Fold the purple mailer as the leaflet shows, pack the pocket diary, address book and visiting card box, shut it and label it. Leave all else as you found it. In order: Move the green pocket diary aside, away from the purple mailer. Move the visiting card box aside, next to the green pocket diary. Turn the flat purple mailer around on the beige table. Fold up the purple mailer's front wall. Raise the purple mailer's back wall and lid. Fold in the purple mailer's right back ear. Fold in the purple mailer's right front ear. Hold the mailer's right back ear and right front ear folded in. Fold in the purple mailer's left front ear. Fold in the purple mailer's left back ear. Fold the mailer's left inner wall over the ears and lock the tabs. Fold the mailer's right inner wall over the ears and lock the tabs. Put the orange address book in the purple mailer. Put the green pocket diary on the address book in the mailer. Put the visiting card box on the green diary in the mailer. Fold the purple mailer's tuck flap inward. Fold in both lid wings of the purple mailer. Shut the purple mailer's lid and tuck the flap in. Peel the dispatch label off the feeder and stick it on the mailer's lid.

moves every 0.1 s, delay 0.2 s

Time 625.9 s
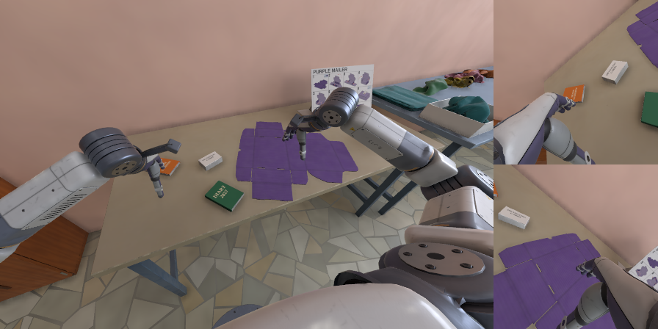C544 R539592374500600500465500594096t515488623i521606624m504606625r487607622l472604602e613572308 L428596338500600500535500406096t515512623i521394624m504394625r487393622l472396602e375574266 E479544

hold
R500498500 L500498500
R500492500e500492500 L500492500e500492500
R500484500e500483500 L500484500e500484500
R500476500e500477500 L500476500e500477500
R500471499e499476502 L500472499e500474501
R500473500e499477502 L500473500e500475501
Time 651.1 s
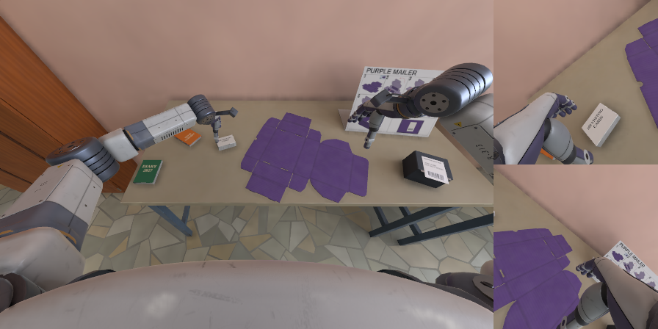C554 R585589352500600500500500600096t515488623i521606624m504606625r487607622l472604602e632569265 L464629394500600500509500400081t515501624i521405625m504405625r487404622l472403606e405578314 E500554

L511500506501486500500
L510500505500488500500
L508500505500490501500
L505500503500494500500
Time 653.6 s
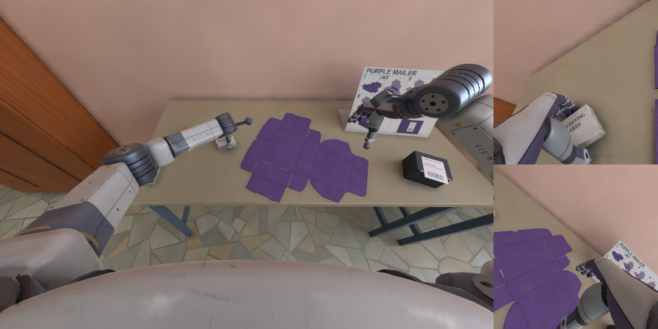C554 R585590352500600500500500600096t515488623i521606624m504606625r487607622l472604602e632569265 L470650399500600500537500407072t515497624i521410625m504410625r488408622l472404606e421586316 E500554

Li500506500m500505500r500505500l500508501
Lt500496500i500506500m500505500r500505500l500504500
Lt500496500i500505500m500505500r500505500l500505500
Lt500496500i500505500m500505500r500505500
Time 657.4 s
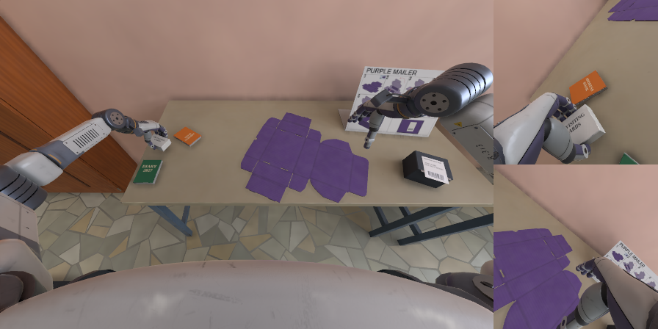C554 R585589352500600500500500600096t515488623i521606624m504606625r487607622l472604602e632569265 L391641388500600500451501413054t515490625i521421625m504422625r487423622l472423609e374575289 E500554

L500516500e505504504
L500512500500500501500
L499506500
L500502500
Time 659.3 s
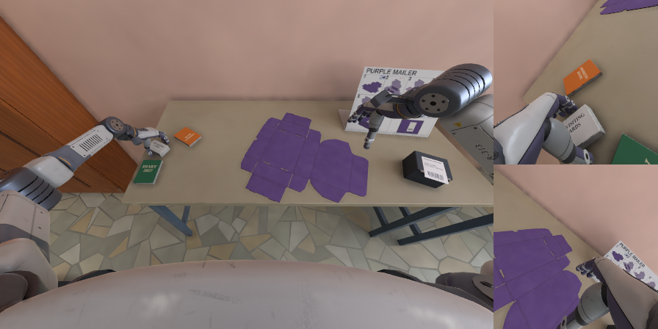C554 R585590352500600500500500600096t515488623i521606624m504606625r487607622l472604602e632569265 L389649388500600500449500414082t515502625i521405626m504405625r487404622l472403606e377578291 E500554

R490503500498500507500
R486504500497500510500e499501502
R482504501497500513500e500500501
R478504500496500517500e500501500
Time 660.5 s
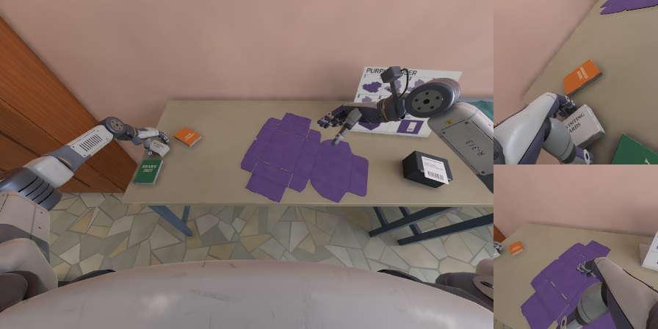C554 R556587353430570483500523597096t515488623i521606624m504606625r487607622l472604602e630572267 L389649388500600500449500414082t515502625i521405626m504405625r487404622l472403606e377578291 E500554

R480473514481512540500e497506504
R486470519479513542500e497506504
R494469524478515544500e496506505
R503470531475517545500e496506504
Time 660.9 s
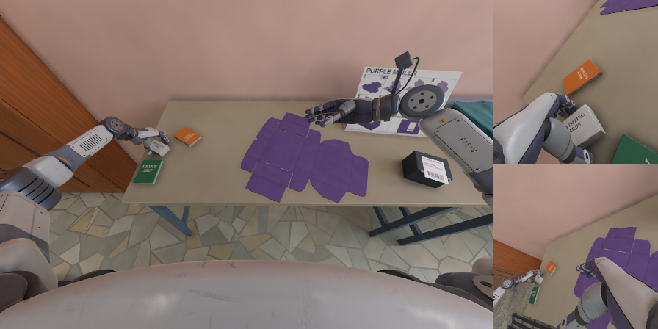C554 R547575358403519485496545589096t515488623i521606624m504606625r487607622l472604602e629574269 L389649388500600500449500414082t515502625i521405626m504405625r487404622l472403606e377578291 E500554

R514474536473518545500e496507504
R523479541471518546500e496507504
R532487544470519546500e496507504
R540497546468520546500e496507504
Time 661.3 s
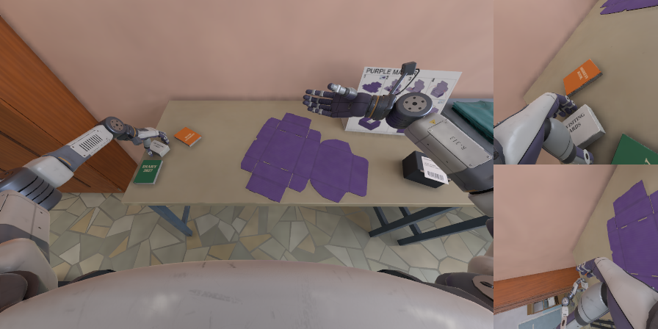C554 R551562372410459513480567571096t515488623i521606624m504606625r487607622l472604602e627577271 L389649388500600500449500414082t515502625i521405626m504405625r487404622l472403606e377578291 E500554

R546509546467520545500e496506504
R551521545465520546500e495507504
R553532542465521546500e495507505
R553540537466521546500e495507505
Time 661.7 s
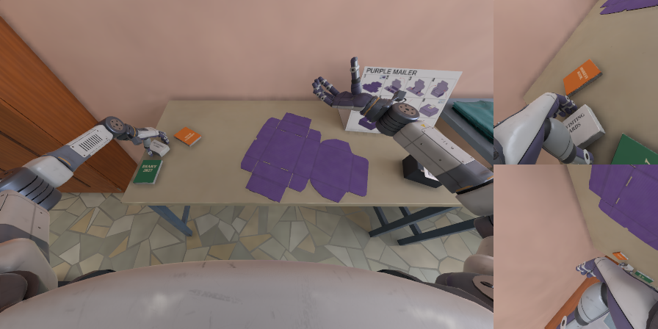C554 R570563393456432558451573548096t515488623i521606624m504606625r487607622l472604602e625580273 L388649388500600500449500414082t515502625i521405626m504405625r487404622l472403606e377578291 E500554

R550545531467520547500
R545545525468519548500
R539547520469518550500
R531545515471517550500
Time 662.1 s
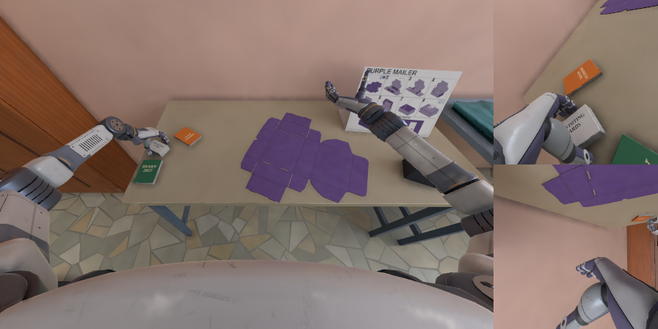C554 R592581407515458589421550536096t515488623i521606624m504606625r487607622l472604602e623583275 L389649388500600500449500414082t515502625i521405626m504405625r487404622l472403606e377578291 E500554

R522545510473516549500e492507509
R513544505474515547500e491508509
R504543501475513546500e491507508
R497540498476512544500e492505508
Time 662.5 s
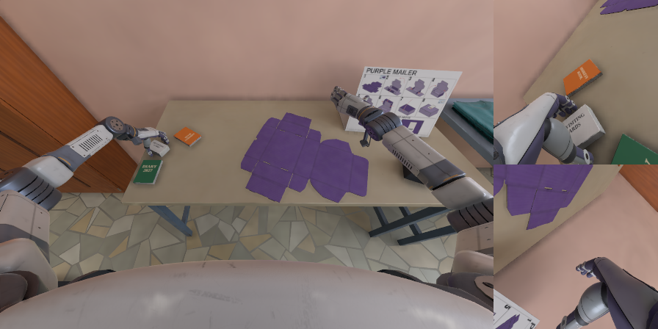C554 R603601411545514588411507545096t515488623i521606624m504606625r487607622l472604602e620585279 L389649388500600500449500414082t515502625i521405626m504405625r487404622l472403606e377578291 E500554

R492535496478511542500
R487530494479510539500
R484523494481509536500
R481517494482507533500
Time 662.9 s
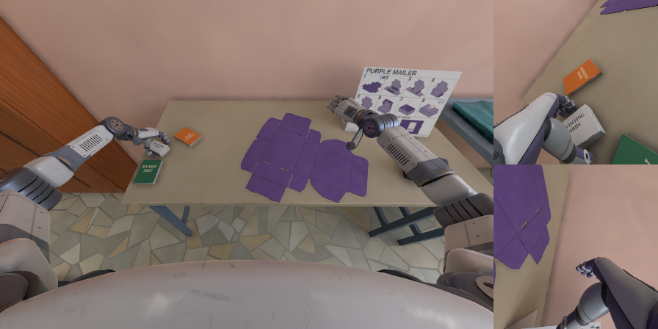C554 R601618409534563569425475561096t515488623i521606624m504606625r487607622l472604602e617587282 L389650388500600500449500414082t515502625i521405626m504405625r487404622l472403606e377578291 E500554

R481512494484506531500
R481507495486506528500
R482505496488505524500e497500505
R484502496490504520500
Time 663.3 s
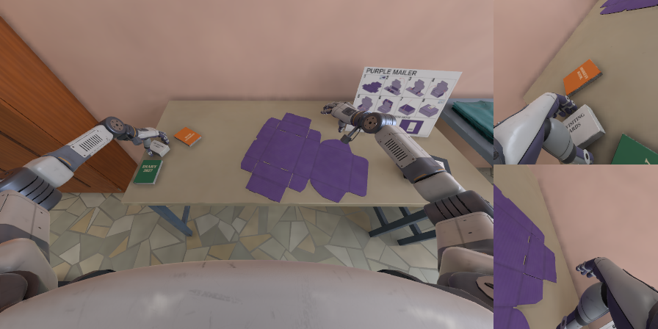C554 R592624406507586550445461574096t515488623i521606624m504606625r487607622l472604602e614589284 L389650388500600500449500414082t515502625i521405626m504405625r487404622l472403606e377578291 E500554

R487501497491502517500
R489500497493502514500
R492499498495501510500
R496499499497501505500
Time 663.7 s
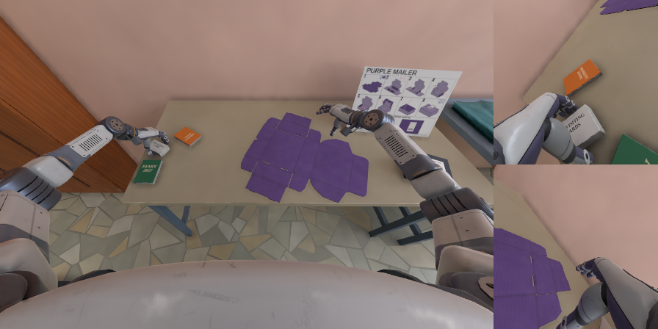C554 R586625404487591539458459581096t515488623i521606624m504606625r487607622l472604602e613589286 L389649388500600500449500414082t515502625i521405626m504405625r487404622l472403606e377578291 E500554

hold
R500500500
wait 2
R503506506501500501500 L500488500t500505500i500494500m500494500r500494500l500496498
R506512513503500502500 L501475500t500510498i500492499m500489500r500490500l500492496
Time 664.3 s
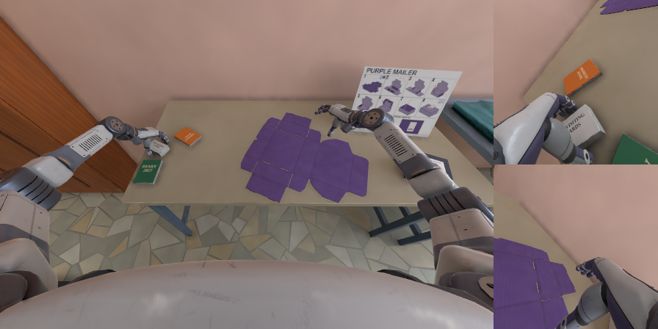C554 R584625404483591537461460583096t515488623i521606624m504606625r487607622l472604602e613589286 L389649388500600500449500414082t515502625i521405626m504405625r487404622l472403606e377578291 E500554

R508516518504500502500 L507464499r500490500
R509517519504500502500 L515463497i500495499
R509517520504500502500 L523473495
R508517519504500501500 L527484495
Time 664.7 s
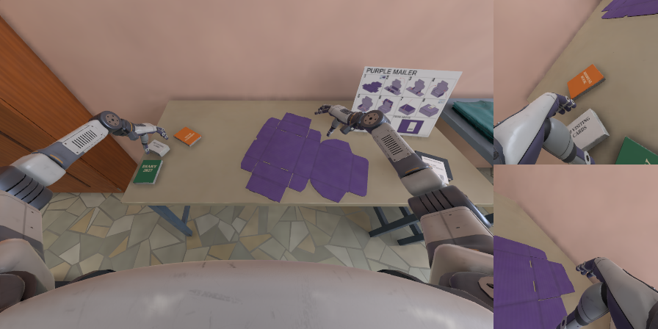C554 R587629409481590540462456581096t515488623i521606624m504606625r487607622l472604602e606593291 L390639388499600500449500414096t515511623i521397625m504395625r487394622l472396603e373573288 E500554

R507516517504501500500 L529491495
R506514515504502500500 L530492495e498493500
R504509509 L531495494500501499500
L531498493
